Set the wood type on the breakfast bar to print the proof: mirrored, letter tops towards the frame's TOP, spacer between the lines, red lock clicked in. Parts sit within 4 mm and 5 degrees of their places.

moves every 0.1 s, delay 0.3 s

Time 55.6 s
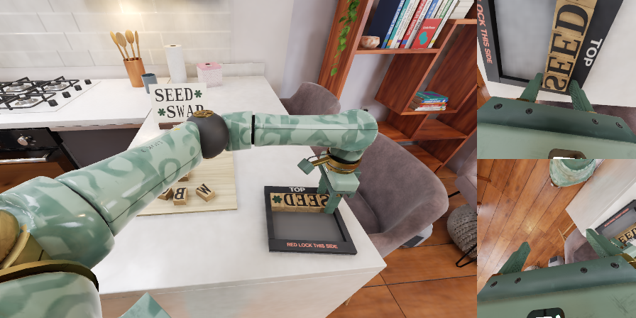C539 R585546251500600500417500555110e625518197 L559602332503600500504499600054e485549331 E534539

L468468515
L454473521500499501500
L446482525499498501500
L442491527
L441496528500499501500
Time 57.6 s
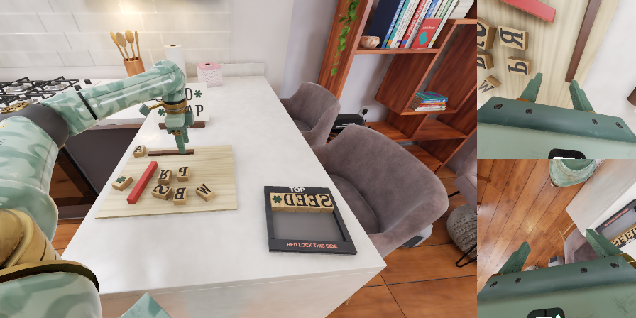C539 R585546251500600500417500555110e626518197 L449593383500600500492500600054e405544325 E534539

L493502503
L499500500500499500500
hold
hold
hold
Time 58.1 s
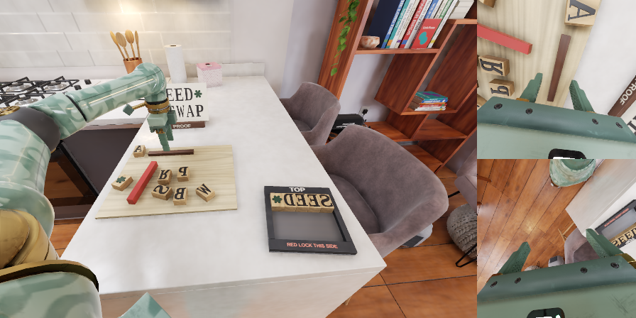C539 R585546251501600500417500555110e625518197 L439595387500600500492500600054e404545324 E534539

hold
L501500500
L502500500
hold
L500499499
hold
L500501500500500500472
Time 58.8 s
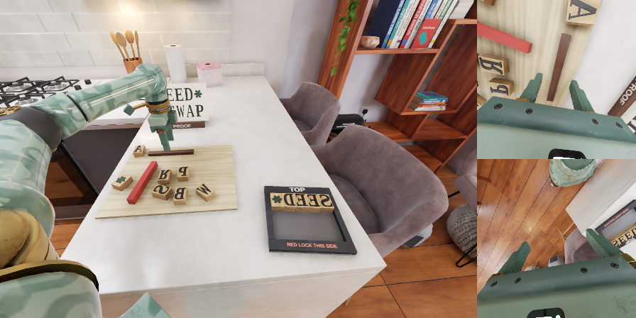C539 R585546251501600500417500555110e625518197 L440595387500600500491500600054e404545324 E534539

L500506500
L499512500
L499514500
L500514500
L500512499
L500509499
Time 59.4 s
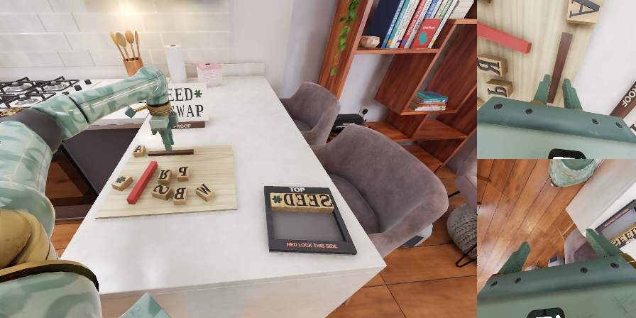C539 R585546251501600500417500555110e625518197 L440599387500600500491500600026e404546324 E534539

L500505499
hold
hold
hold
hold
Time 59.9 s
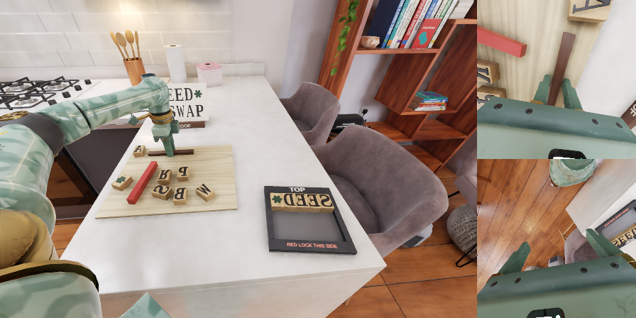C539 R585546251501600500417500555110e625518197 L440604387500600500491500600026e404547324 E534539

L500499500500500500474
hold
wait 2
L500493499
L501480498
L509469494
